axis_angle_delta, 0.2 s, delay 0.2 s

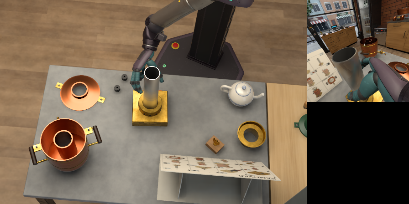R 592 -46 1009, 42 62 -66, 83 -56 1, 81, tips 15 -1 124, 23 94 125, 7 95 125, -10 39 63, -22 39 58. Base. Camera 1344 281 2571, -40 -16 -90, -44 90 3

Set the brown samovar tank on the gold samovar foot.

position: -0.6 -0.8 0.3; gripper: 8.1; thumb: 0.0 0.0 0.0; index: 0.0 0.0 0.0; middle: 0.0 0.0 0.0; ring: 0.0 0.1 0.2; little: 0.0 0.0 0.2
base: 0.0 0.0 0.0
